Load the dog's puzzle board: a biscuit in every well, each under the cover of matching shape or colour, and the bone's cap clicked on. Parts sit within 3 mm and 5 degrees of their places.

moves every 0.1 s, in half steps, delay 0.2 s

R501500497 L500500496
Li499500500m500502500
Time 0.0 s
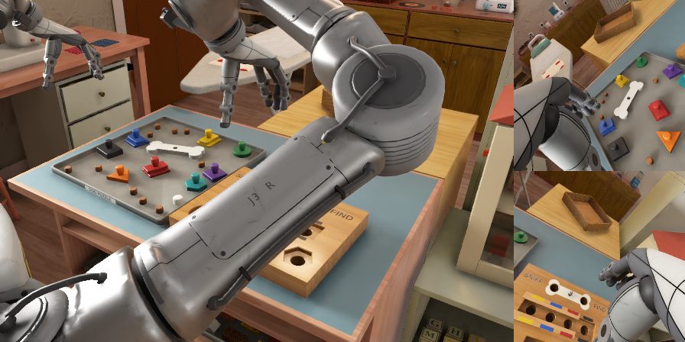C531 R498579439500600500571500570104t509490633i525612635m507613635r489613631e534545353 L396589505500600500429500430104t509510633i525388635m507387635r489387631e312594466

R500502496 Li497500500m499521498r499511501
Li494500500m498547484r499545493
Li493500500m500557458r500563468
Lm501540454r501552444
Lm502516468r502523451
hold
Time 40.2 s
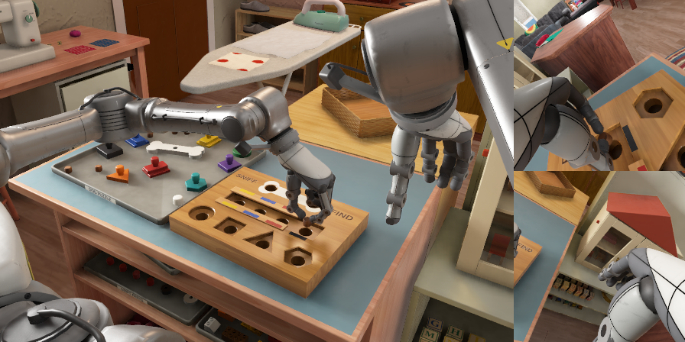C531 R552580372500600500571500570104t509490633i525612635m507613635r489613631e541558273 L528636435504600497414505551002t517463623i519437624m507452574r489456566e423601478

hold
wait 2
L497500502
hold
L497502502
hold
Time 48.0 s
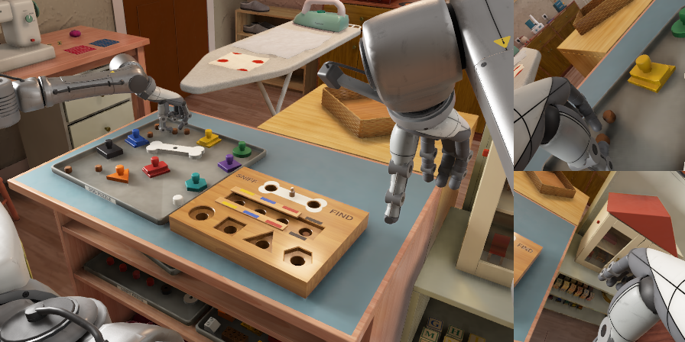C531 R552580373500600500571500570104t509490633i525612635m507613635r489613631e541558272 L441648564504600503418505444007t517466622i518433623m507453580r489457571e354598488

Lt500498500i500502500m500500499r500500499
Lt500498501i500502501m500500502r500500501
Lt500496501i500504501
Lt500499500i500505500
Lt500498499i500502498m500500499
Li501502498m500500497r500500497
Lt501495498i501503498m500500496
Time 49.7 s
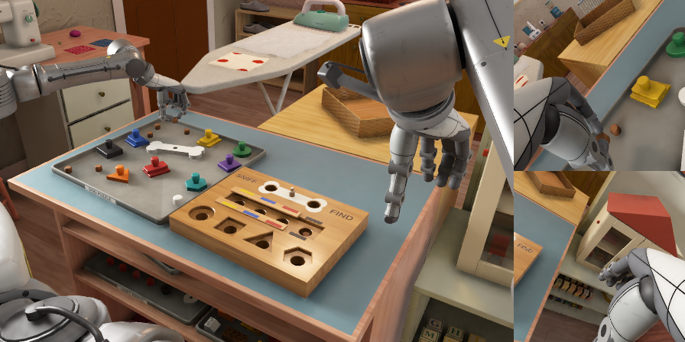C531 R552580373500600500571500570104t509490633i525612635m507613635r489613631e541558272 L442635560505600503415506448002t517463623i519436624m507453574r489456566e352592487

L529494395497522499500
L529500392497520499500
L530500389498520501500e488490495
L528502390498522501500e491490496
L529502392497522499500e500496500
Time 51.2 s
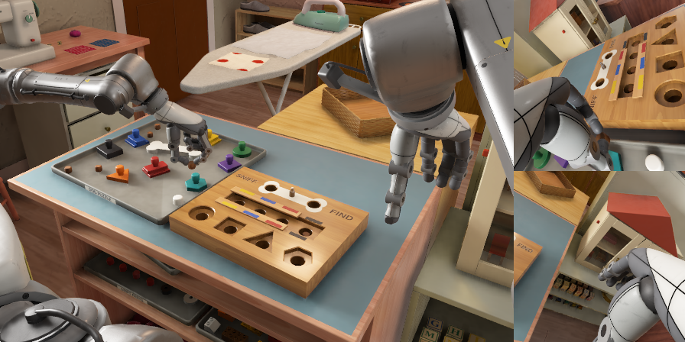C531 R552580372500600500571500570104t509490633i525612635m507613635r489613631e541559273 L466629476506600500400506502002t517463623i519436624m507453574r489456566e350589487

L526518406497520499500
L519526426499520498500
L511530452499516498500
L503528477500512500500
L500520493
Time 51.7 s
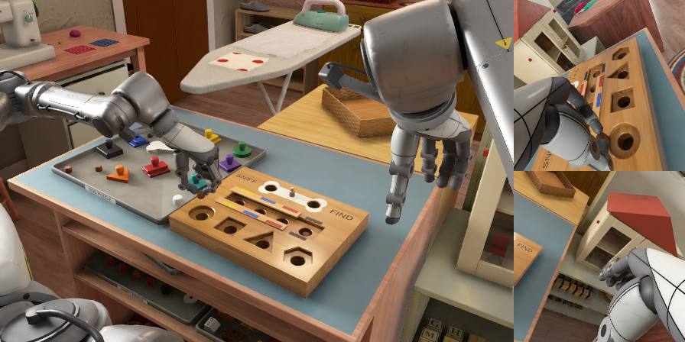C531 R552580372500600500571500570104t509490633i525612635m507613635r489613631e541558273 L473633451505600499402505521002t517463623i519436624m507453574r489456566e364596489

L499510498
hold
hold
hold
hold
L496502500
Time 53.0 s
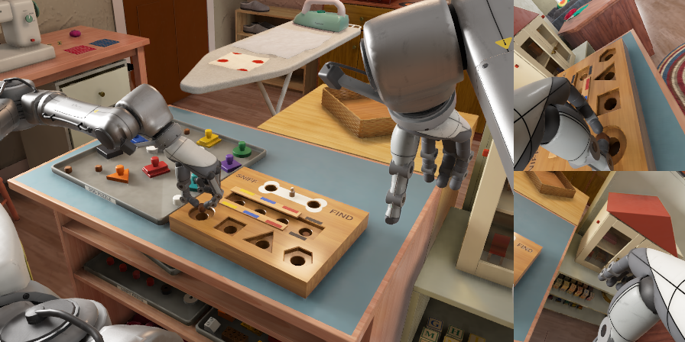C531 R552580372500600500571500570104t509490633i525612635m507613635r489613631e541559273 L474638448505600499404505526002t517463623i519436624m507453574r489456566e366600489

L497512499
L497506499
L499504498
hold
hold
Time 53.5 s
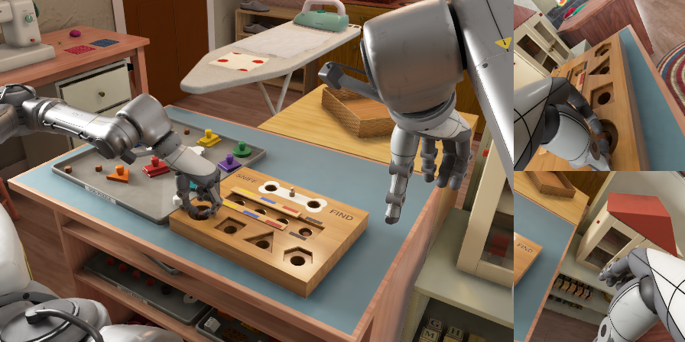C531 R552580372500600500571500570104t509490633i525612635m507613635r489613631e541558273 L473642448505600499404505527002t517463623i519436624m507453574r489456566e365603489

hold
L497502499t500498499i500502499
L497500499t500501500i500501500
L497496499i500499500
L498492501t500501500
L498484501t500503500i500496500m500500502r500500502
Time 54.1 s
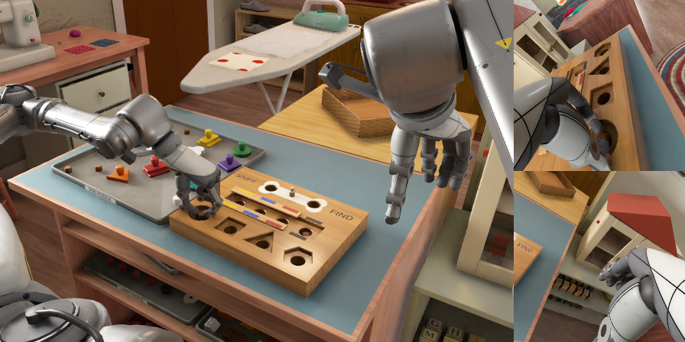C531 R552580372500600500571500570104t509490633i525612635m507613635r489613631e541559273 L473642448505600499404505527002t517463622i519436624m507453574r489456566e365603489

L498474501t499506500i499494500r500501504
L496458509500498500500t499509500i499491500m500501504r500501504e495462503
L492450526500496500500m500500504r500501503e485450502
L485458558500490500500
L482474587498486501500r500500501
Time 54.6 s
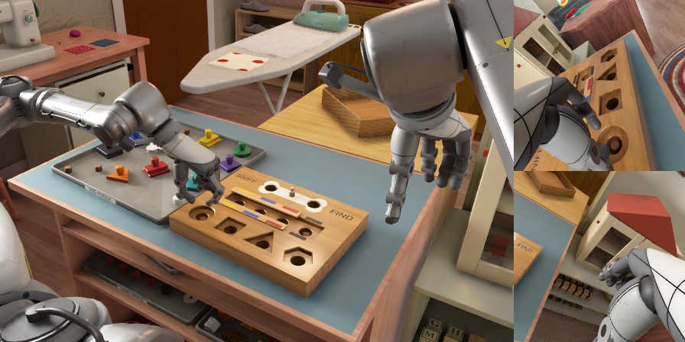C531 R552580372500600500571500570104t509490633i525612635m507613635r489613631e541558273 L473634450505600499403505526014t516470622i518428624m507454578r489457570e365598489

L479486603500486500500i500499499
L476496605500486500500
L476500605500484500500
L477502602500484500500
L477502602502484499500
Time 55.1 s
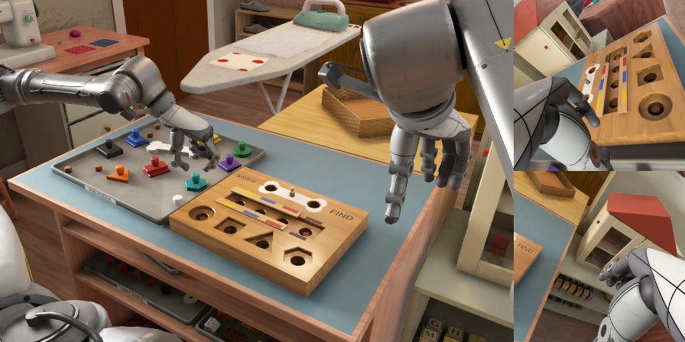C531 R552580373500600500571500570104t509490633i525612635m507613635r489613631e541559273 L468629474505600499401505514018t516473622i518425623m507453580r489457571e354590488

L478502604502484499500
L479502603503484501500e495492499
L479502603501484502500e503490501
L478500601502486499500
L478502601502486499500
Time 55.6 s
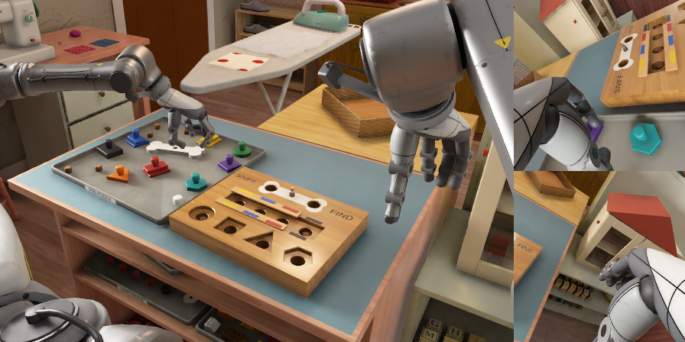C531 R552579373500600500571500570104t509490633i525612635m507613635r489613631e541559273 L462629502505600500400505499018t516473622i518425623m507453580r489457571e349588486

L479500603503484501500
L478500604501484502500
L478500601502484499500
L478502601503484501500
L479506603503484501500
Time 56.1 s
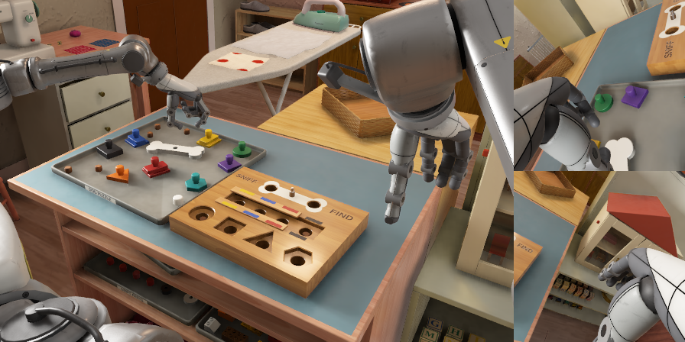C531 R552580373500600500571500570104t509490633i525612635m507613635r489613631e541558272 L456629534506600500402506484018t516473622i518425623m507453580r489457571e353589487

L480510600503484501500
L481522597503484501500
L482536587503486501500
L489552555503488501500e541518506
L495560524503492501500e520520502
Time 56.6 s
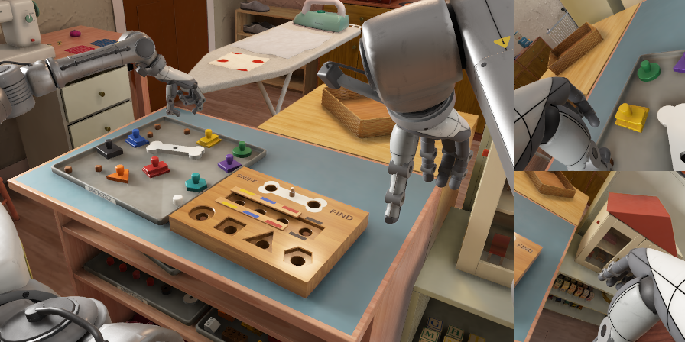C531 R552580373500600500571500570104t509490633i525612635m507613635r489613631e541558272 L451632558506600501404506471018t516473622i518425623m507453580r489457571e362592489

L499550505503496501500
L499534498
hold
L501506497
hold
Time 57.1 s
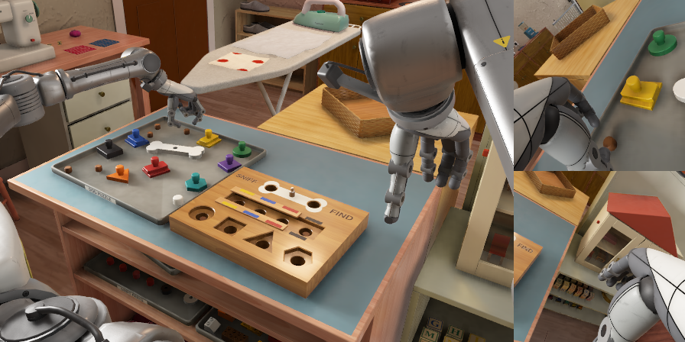C531 R552580373500600500571500570104t509490633i525612635m507613635r489613631e541558272 L450644564505600502406505466018t516473622i518425623m507453580r489457571e367597490

hold
hold
hold
L500498496
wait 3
L499510498t501496500i500503500
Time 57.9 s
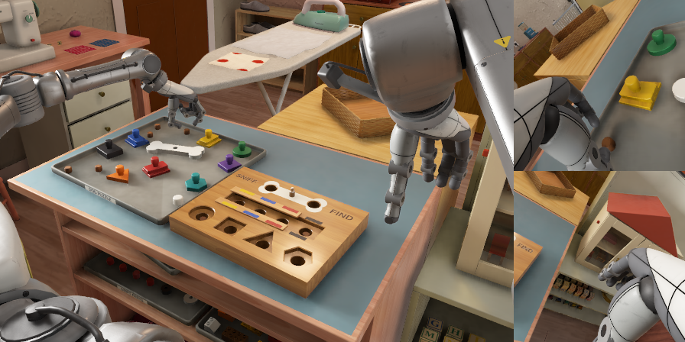C531 R552580373500600500571500570104t509490633i525612635m507613635r489613631e541558272 L450644564505600502406505467018t516473622i518425623m507453580r489457571e366598490

L500518496t501495500i500505500
L500518496t501495500
L499512498t501495500i501505500
Lt500499500i500501500
Lt500497499i500503499m500500499r500500499
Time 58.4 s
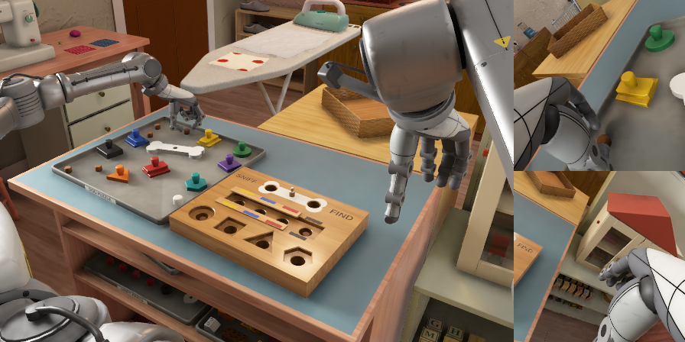C531 R552580373500600500571500570104t509490633i525612635m507613635r489613631e541558272 L450647563505600502406505467011t517468622i518429623m507453580r489457571e366599489

Lt500499500i500501500m499500501r500500501
L498502497t500498500m499500501r500500501
Lt500497500i500502500m500500498r500500498
Lt500499500i500500501m500499500r500499500
Lt500497500i500503500m500500501r500500501
Lt501495500i501505500r500500501
hold
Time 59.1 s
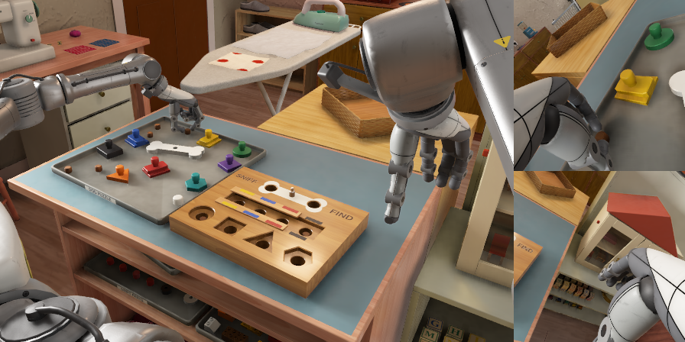C531 R552580373500600500571500570104t509490633i525612635m507613635r489613631e541558272 L450648563505600502406505467005t517464622i518432624m507453579r489456570e366599489

Lt500499499i500501499
Lt500498499i500503498m500500498r500500498
Lm500500497r500500497
Lt500496499i500504499m500500496r500500497
L499500498m500500497r500500497
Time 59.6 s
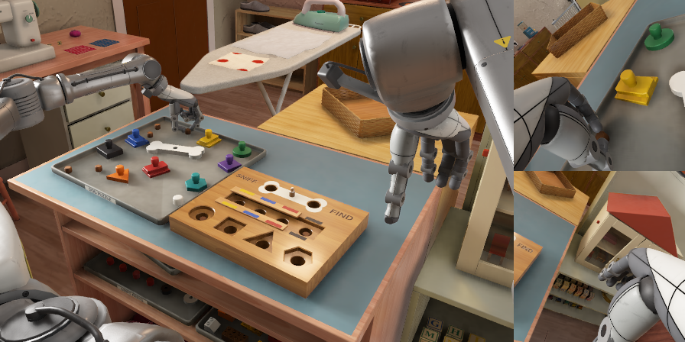C531 R552580373500600500571500570104t509490633i525612635m507613635r489613631e541558272 L450648563505600502406505467002t518462622i519434623m507453580r489456571e366599489

L499496498m500500497r500499497
L501490497
L501472497
L500454496
L505438476500502500500
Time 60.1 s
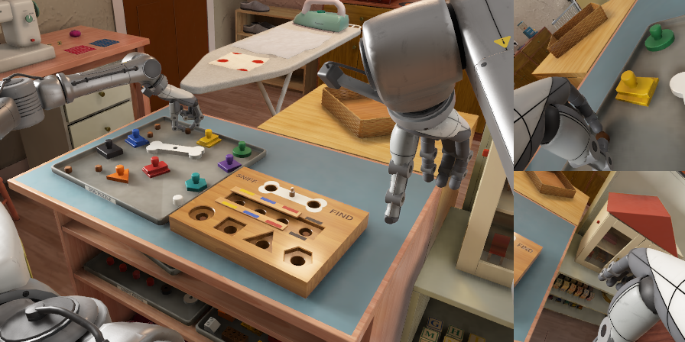C531 R552580373500600500571500570104t509490633i525612635m507613635r489613631e541558272 L450647563505600502406505467001t518462622i518435624m507453575r489456566e366599489

L512430453500506500500
L522442427500508500500e471468498
L527462408500508500500e464474494
L530482397498508501500e468484493
L532494393497508499500e476490495
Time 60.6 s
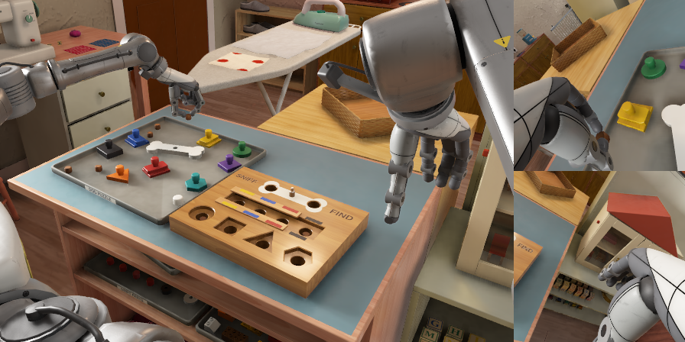C531 R552580373500600500571500570104t509490633i525612635m507613635r489613631e541558272 L453632554505600502405506470001t518462622i518435624m507453574r489455566e361592489

L532500393497508499500
L532500393499508498500
L532502393499508498500
L532502393497508499500
L532502393498508501500
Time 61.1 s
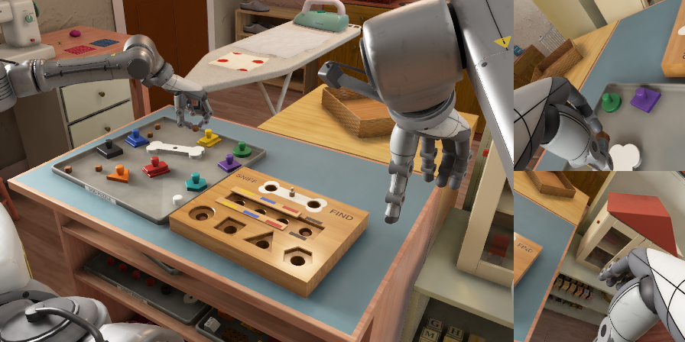C531 R552580373500600500571500570104t509490633i525612635m507613635r489613631e541558272 L462629527505600502403506477001t518461622i518435624m507453574r489455566e353589487

L533502395500508500500
L532500393499508498500
L530502394497508499500e525504506
L531502396498508501500
L531502396498508501500
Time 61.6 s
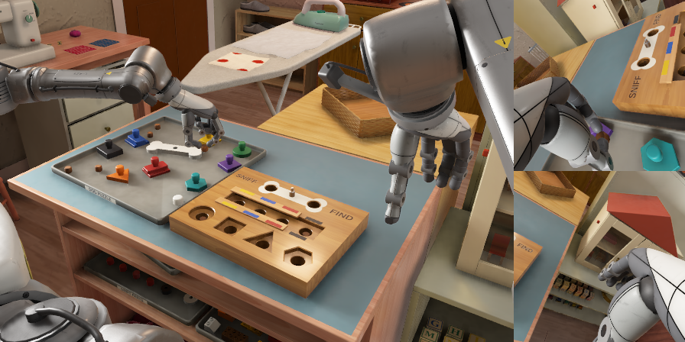C531 R552580372500600500571500570104t509490633i525612635m507613635r489613631e541558273 L471629498506600502402506483001t518461622i518435624m507453574r489455566e355591488

L533500395499508498500
L532500393499508498500
L530502394500508500500
L530504394500508500500
L531506396500508500500
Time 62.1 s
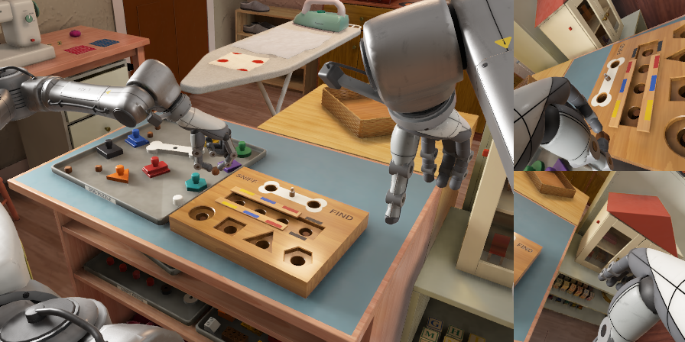C531 R552580372500600500571500570104t509490633i525612635m507613635r489613631e541558273 L480629470506600501401506490001t518461622i518435624m507453574r489455566e366594490

L531510398498508501500
L526518410497508499500
L518526429499508498500e558518492
L510530457500506500500e534516494
L504528484500504500500
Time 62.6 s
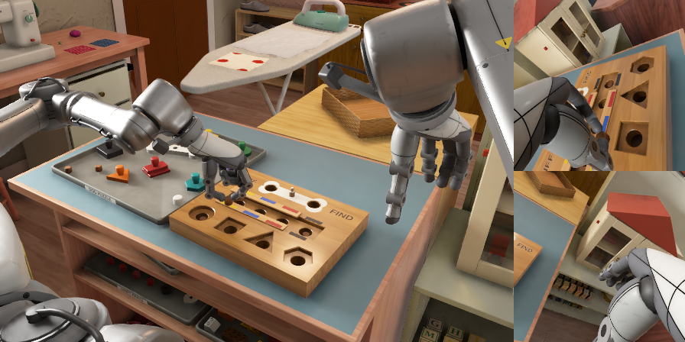C531 R552580372500600500571500570104t509490633i525612635m507613635r489613631e541558273 L488631442505600500400505497001t518461622i518435624m507453574r489455566e386600489

L500518496
hold
hold
hold
hold
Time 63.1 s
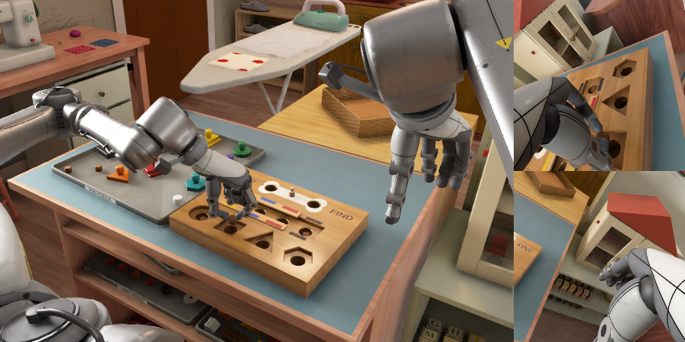C531 R552580372500600500571500570104t509490633i525612635m507613635r489613631e541558273 L490636437505600500400505501001t518461622i518435624m507453574r489455566e391604488

hold
L497504502
hold
L497502502
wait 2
L495514499
L492526498
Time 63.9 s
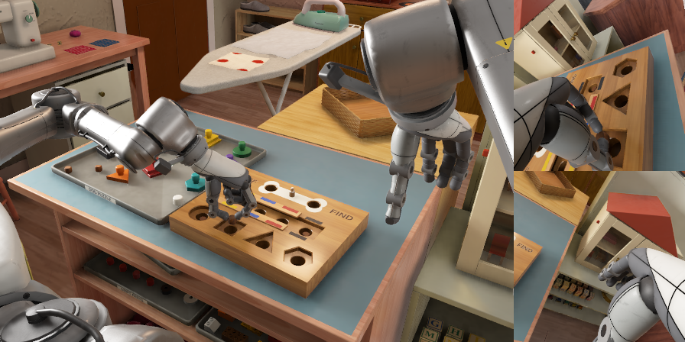C531 R552580372500600500571500570104t509490633i525612635m507613635r489613631e541558272 L490637437505600500400505501001t518461622i518435624m507453574r489455566e390604489

L492526498
L495520499
L497512499
L499508498
hold
